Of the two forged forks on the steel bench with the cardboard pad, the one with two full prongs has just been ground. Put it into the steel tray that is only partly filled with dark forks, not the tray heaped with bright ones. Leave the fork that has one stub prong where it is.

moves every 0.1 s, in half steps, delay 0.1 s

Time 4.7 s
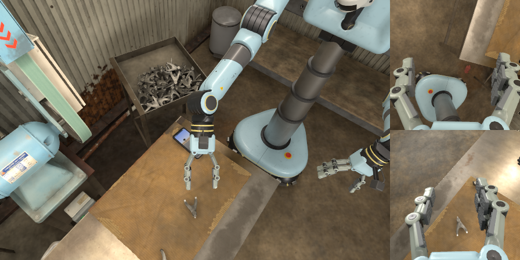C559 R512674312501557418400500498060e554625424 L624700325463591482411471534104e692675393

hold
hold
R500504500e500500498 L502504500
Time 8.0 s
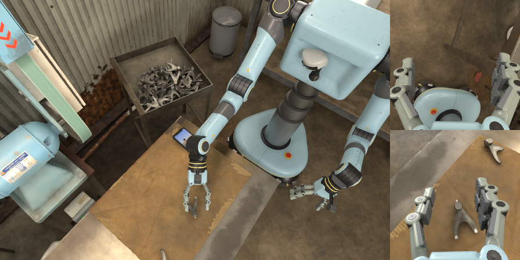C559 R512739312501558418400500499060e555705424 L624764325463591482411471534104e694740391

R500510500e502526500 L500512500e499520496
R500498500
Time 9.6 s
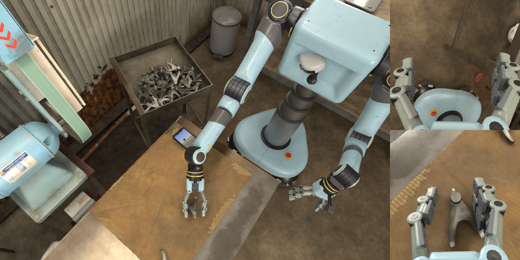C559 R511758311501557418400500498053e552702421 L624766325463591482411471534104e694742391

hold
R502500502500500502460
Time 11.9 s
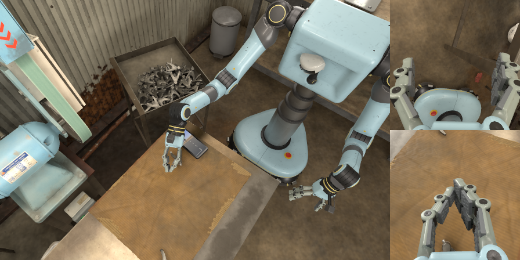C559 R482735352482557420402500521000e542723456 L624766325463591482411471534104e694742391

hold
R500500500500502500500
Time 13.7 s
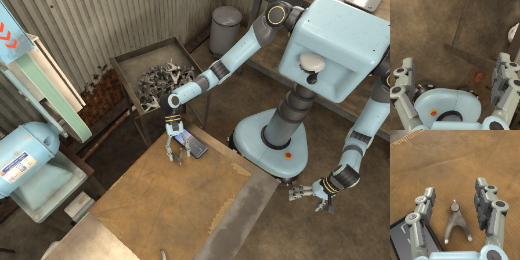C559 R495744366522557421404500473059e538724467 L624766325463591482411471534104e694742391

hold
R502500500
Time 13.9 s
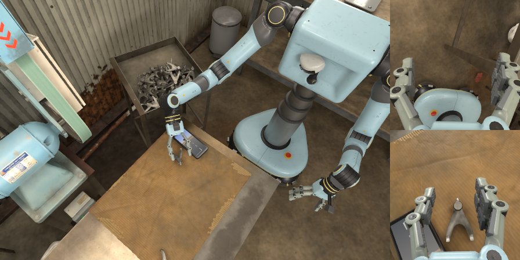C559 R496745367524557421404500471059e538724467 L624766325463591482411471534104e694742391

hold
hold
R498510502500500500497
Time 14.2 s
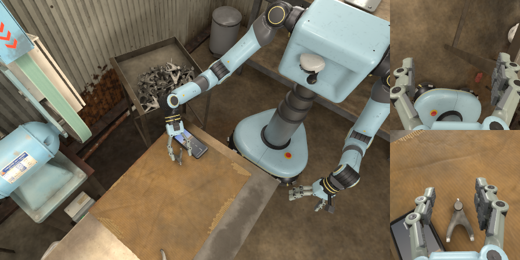C559 R496745367524557422404500471059e538724467 L624766325463591482411471534104e694742391

R498522502500500500494
R495536503
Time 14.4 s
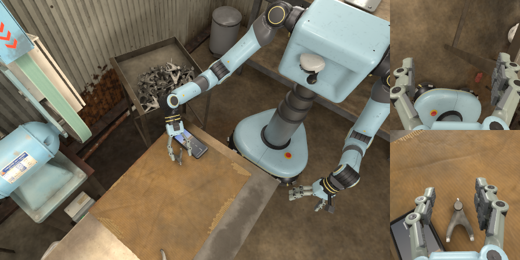C559 R496746367524557422404500471054e538724466 L624766325463591482411471534104e694742391

R495542503
R496542501
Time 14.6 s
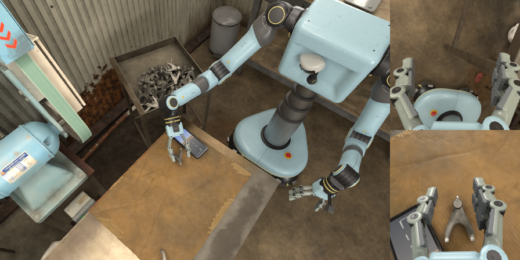C559 R495750367524557422404500471053e539724466 L624766325463591482411471534104e694742391

R498534500
R500522500
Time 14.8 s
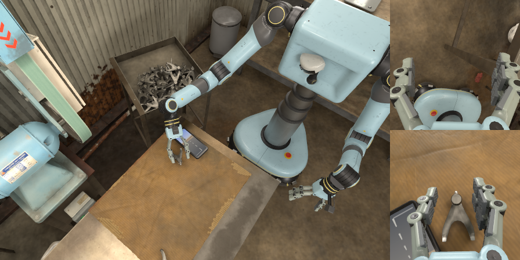C559 R495755367524557422404500471053e539724466 L624766325463591482411471534104e694742391

R500514502
hold
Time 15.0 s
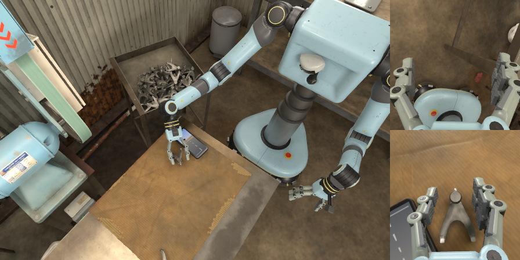C559 R495757367524557421404500471053e540725466 L624766325463591482411471534104e694742391

R500502500
R502500500502502500460
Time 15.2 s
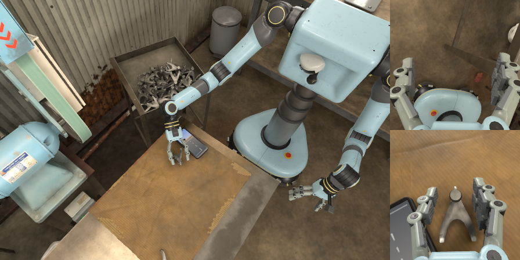C559 R495757367524557421404500471053e540725466 L624766325463591482411471534104e694742391

R500498500502502500460
R500498500500500500460
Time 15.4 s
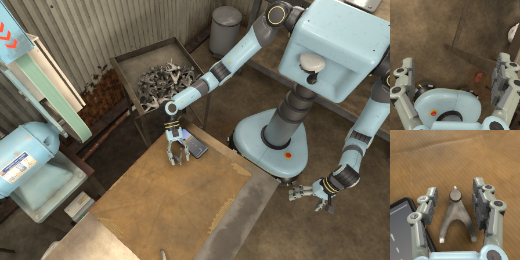C559 R495758367523558422404500472044e540725466 L624766325463591482411471534104e694742391

R500498500500500502461
hold
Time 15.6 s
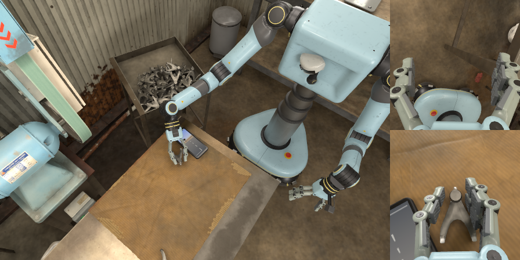C559 R495757367524557422404500471020e540725466 L624766325463591482411471534104e694742391

R500500502500500500500
R500500500
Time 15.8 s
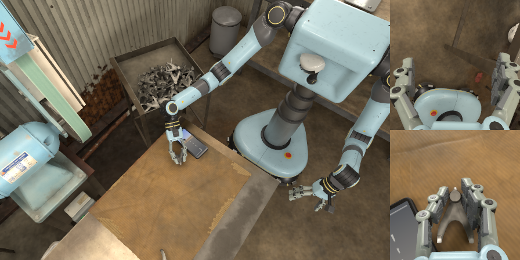C559 R495757367523558422404500472020e540725466 L624766325463591482411471534104e694742391

hold
hold
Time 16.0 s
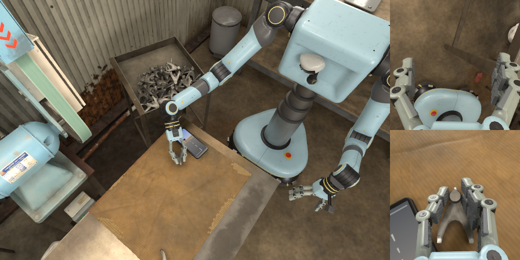C559 R495757367523558422404500471020e540725466 L624766325463591482411471534104e694742391

R500490500
R500476502
R498456502500504500500
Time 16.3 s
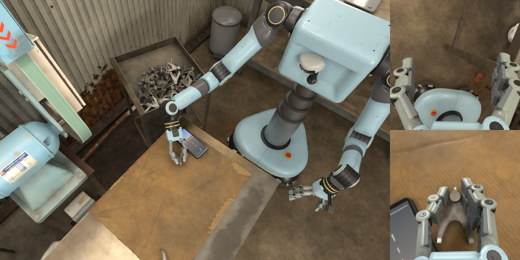C559 R495756367523558422404500472020e540725466 L624766325463591482411471534104e694742391

R495442503500510500500
R493438505498512500500
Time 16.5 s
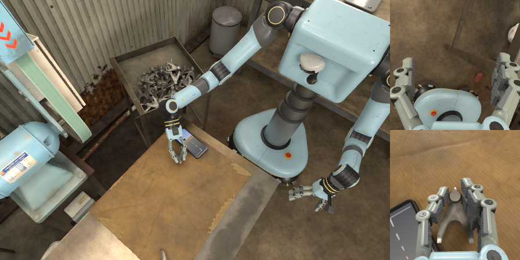C559 R495751367521558421404500474020e539725468 L624766325463591482411471534104e694742391

R493444505498512500500
R493460503500510500500
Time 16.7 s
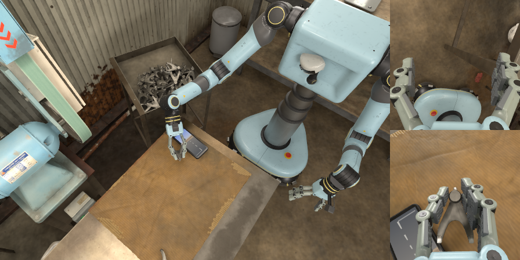C559 R494745368518558420402500478020e539725469 L624766325463591482411471534104e694742391

R498474502500508500500
R500486502
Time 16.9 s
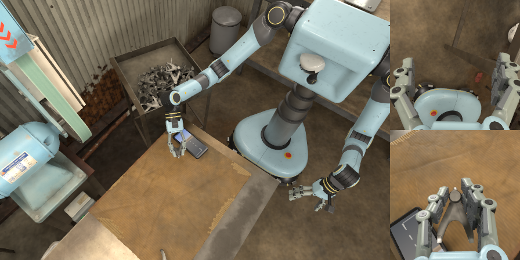C559 R493741368515558420402500482020e538725470 L624766325463591482411471534104e694742391

hold
R500498500
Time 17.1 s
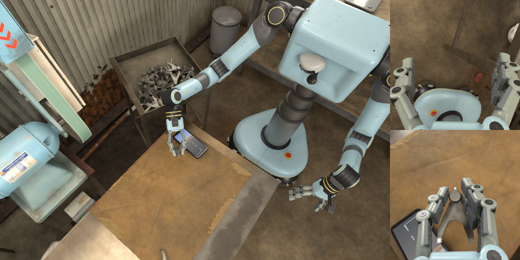C559 R493740368514558419401500483020e538725470 L624766325463591482411471534104e694742391

hold
hold
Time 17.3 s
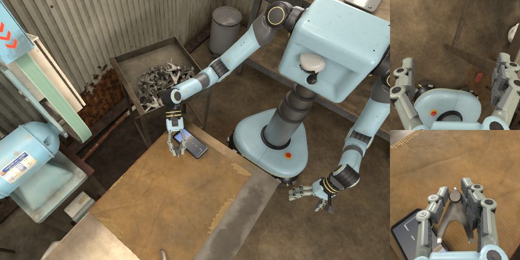C559 R493740368514558419401500483020e538725470 L624766325463591482411471534104e694742391

hold
R488498512500504500500
R472496526500510500500
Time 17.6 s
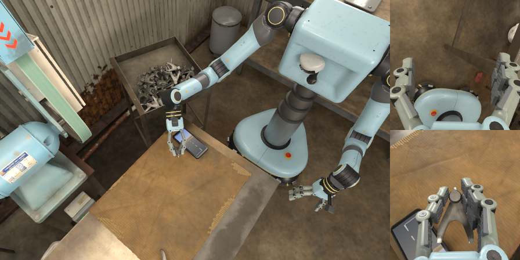C559 R492740369513558419401500484020e538725471 L624766325463591482411471534104e694742391

R449494547500516500500
R432494563498522500500
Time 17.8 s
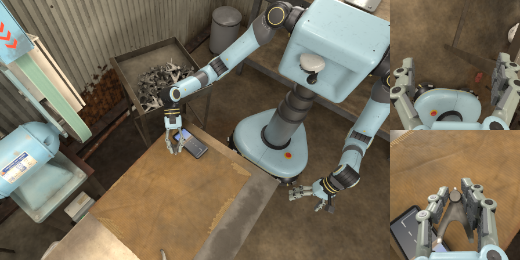C559 R487740373509558419401500489020e536724475 L624766325463591482411471534104e694742391

R420494573498526500500
R416492577498528500500
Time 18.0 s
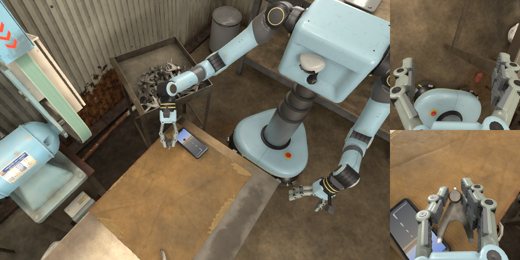C559 R479740381501557418400500498020e533722483 L624766325463591482411471534104e694742391

R416492578500528500500
R417494581500528500500
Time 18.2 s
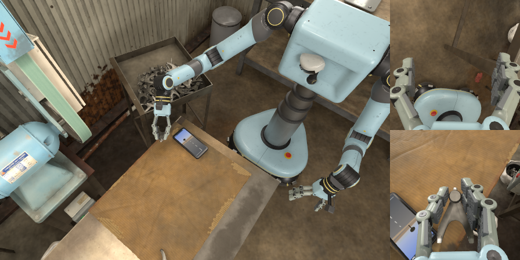C559 R470739389493557418400500508020e531719490 L624766325463591482411471534104e694742391

R419496583500528500500
R421496583500526500500
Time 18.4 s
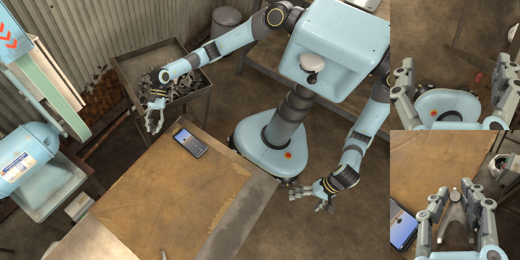C559 R462738398485557419402501518020e528715496 L624766325463591482411471534104e694742391

R425498586498524502500
R428500590498524502500
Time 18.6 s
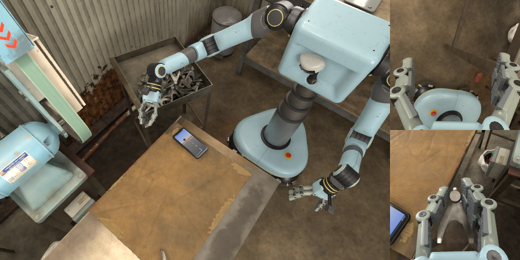C559 R453738406478557420404500527020e527712502 L624766325463591482411471534104e694742391

R432500593500524500500
R434502593500524500500
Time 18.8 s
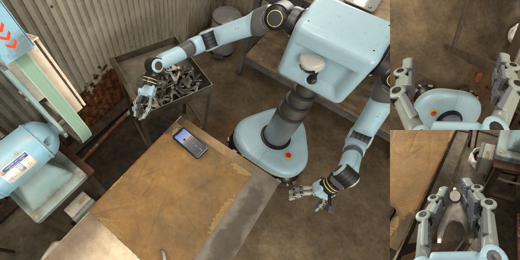C559 R446738416472556422406501535020e526708509 L624766325463591482411471534104e694742391

R435504596500522502500
R439506598500520502500
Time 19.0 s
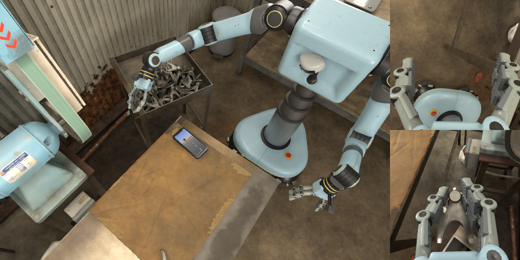C559 R439739426465556425409500542020e525704514 L624766325463591482411471534104e694742391

R443506601500518500500
R449506602498518500500
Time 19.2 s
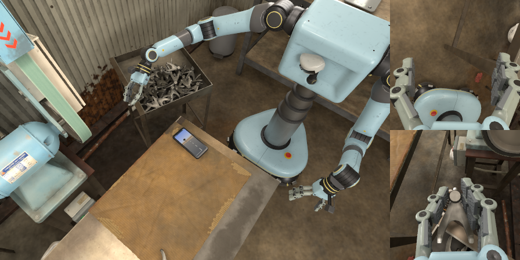C559 R433740436460556427412500548020e524700518 L624766325463591482411471534104e694742391

R454506604498518502500
R460508607500516502500
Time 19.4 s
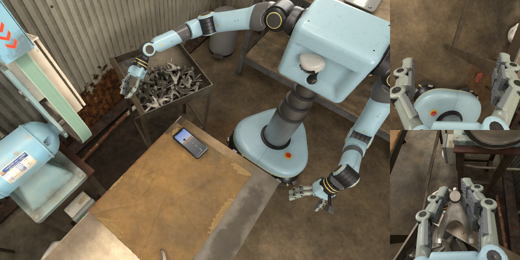C559 R428740447456555429416501554020e524696522 L624766325463591482411471534104e694742391

R466508608500514500500
R472508609500514500500
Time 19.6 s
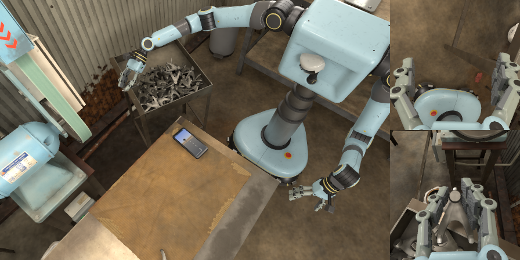C559 R424741459452555431418501558020e524692525 L624766325463591482411471534104e694742391

R479508612500512500500
R487508613500512500500
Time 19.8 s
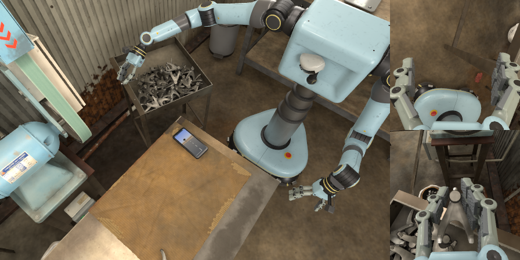C559 R422742470449554434421501561020e525688529 L624766325463591482411471534104e694742391

R495508613500510500500
R502508611502508500500
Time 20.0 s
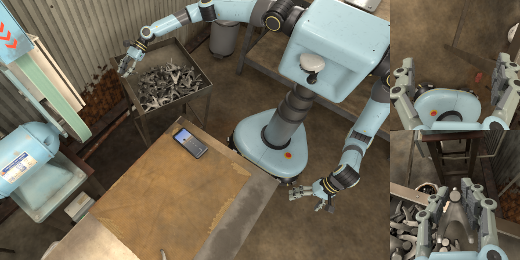C559 R421743482446554436424501564020e525684532 L624766325463591482411471534104e694742391

R508508612500508500500
R510508611500508500500
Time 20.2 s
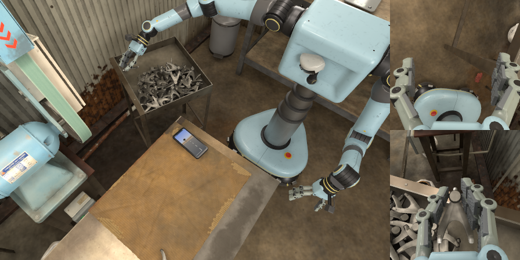C559 R422744494444554437425500566020e526679535 L624766325463591482411471534104e694742391

R512512611500508500500
R514516609500510498500
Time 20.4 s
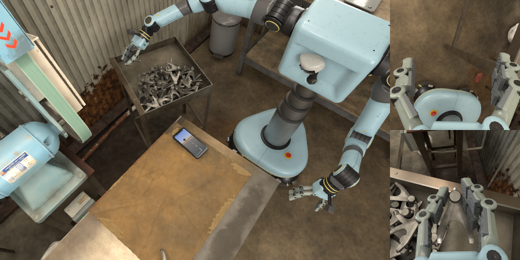C559 R423745506442554439427500569020e526677536 L624766325463591482411471534104e694742391

R519530602500514498500
R521546588502518498500
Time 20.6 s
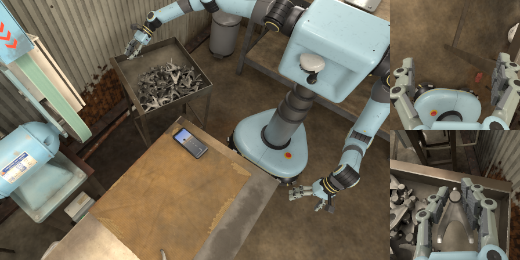C559 R425748517440555442430500572020e528678538 L624766325463591482411471534104e694742391

R522564558503522496500
R520574527503522496500
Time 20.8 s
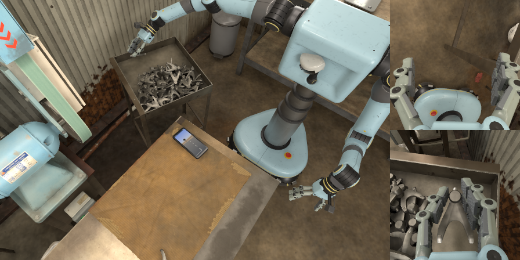C559 R427754524436556447436500577020e530682539 L624766325463591482411471534104e694742391

R515568510503518496500
R510556503500512498500
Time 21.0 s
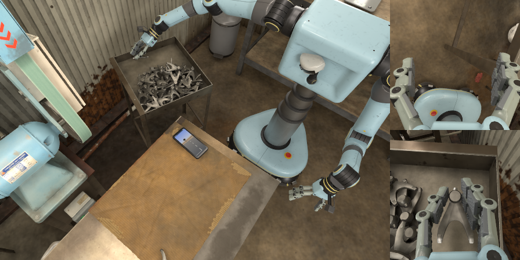C559 R429762525433557452441500581020e532686540 L624766325463591482411471534104e694742391

R504536501500506498500
R502524500500504500500
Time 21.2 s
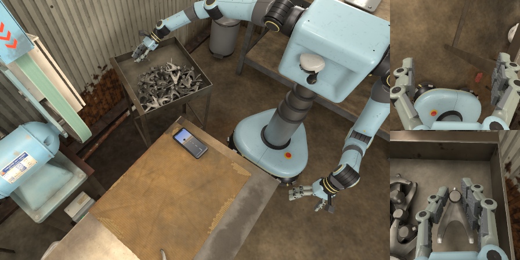C559 R429766526433557453443500582020e533691538 L624766325463591482411471534104e694742391

R502510500
hold
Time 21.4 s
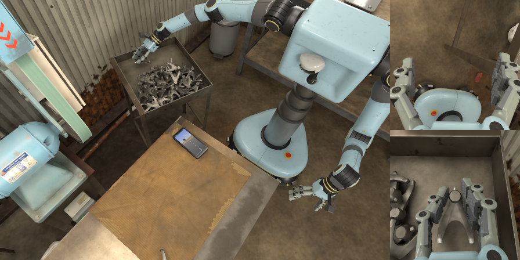C559 R429768526432557454444500583020e534692538 L624766325463591482411471534104e694742391

hold
hold
hold
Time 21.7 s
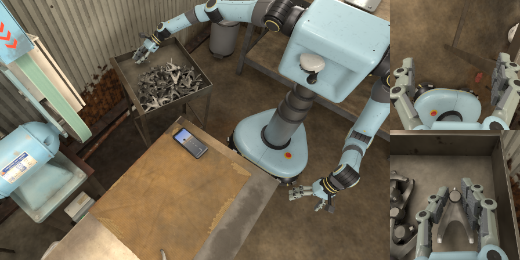C559 R429768526432557454444500583020e534692538 L624766325463591482411471534104e694742391

hold
R500502500
R500508500
R500512500
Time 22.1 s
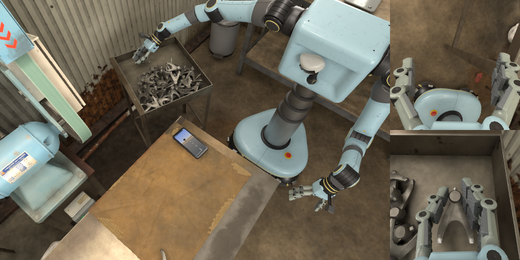C559 R429768526432557454444500583020e534693537 L624766325463591482411471534104e694742391

R500512500
R500510500
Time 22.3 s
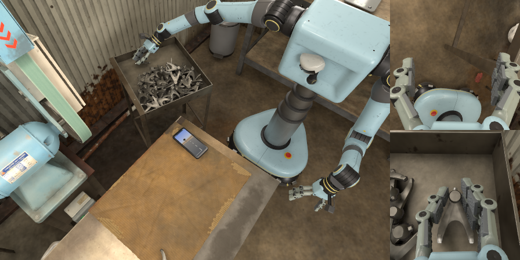C559 R429770526432557454444500583020e534695536 L624766325463591482411471534104e694742391

R502510500
R502510502
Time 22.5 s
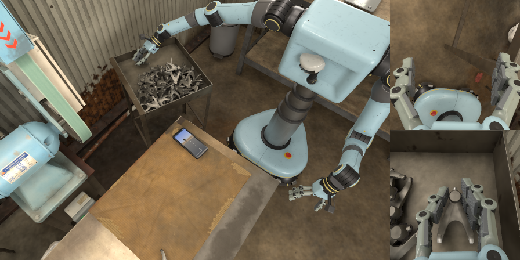C559 R429771526432557454444500583020e534697535 L624766325463591482411471534104e694742391

R500498500
hold
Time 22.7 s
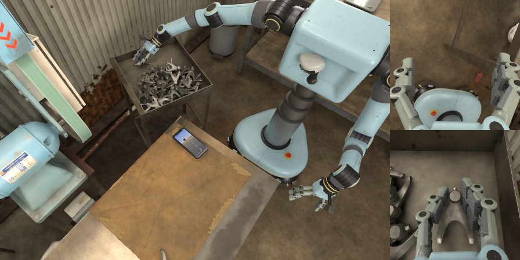C559 R429771526432557454444500583020e534697534 L624766325463591482411471534104e694742391

hold
hold
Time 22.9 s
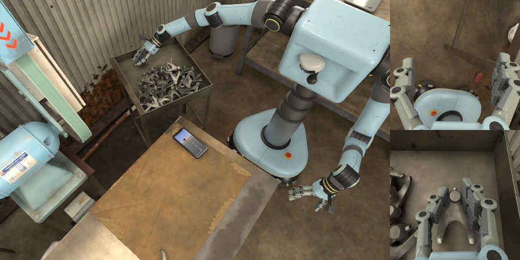C559 R429771526432557454444500583020e534697535 L624766325463591482411471534104e694742391

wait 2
R502498500500500500517
hold
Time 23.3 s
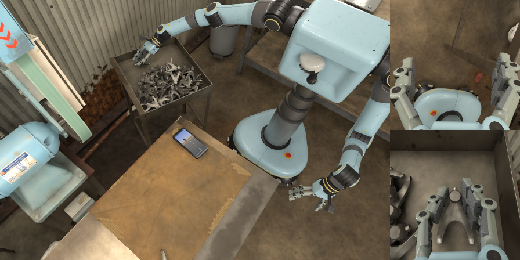C559 R429771526432557454444500583020e534697535 L624766325463591482411471534104e694742391

hold
hold
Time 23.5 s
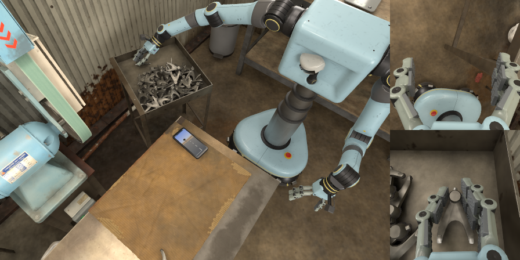C559 R429771526432557454444500583020e534696535 L624766325463591482411471534104e694742391

hold
hold
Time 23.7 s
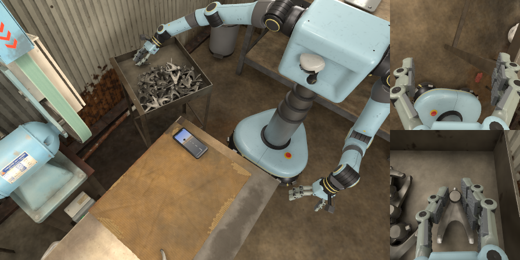C559 R429771526432557454444500583020e534696535 L624766325463591482411471534104e694742391

hold
hold
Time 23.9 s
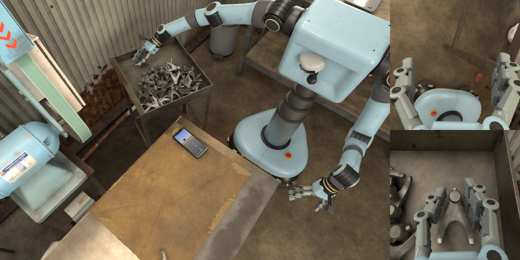C559 R429771526432557454444500583037e534696535 L624766325463591482411471534104e694742391

hold
R500488500500498500500
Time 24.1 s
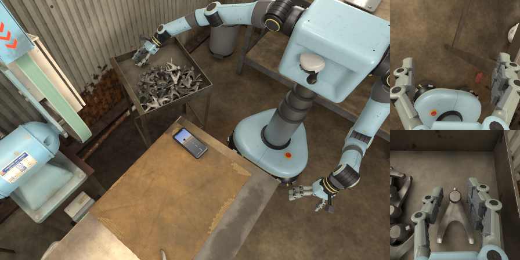C559 R429771526432557454444500583037e534696535 L624766325463591482411471534104e694742391

R500472500500496500500
R500444500500490502500
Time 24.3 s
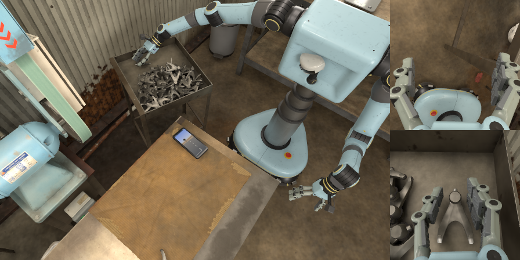C559 R429769526433557453443500582037e533694537 L624766325463591482411471534104e694742391

R502420500497482504507
R503402496495474507500
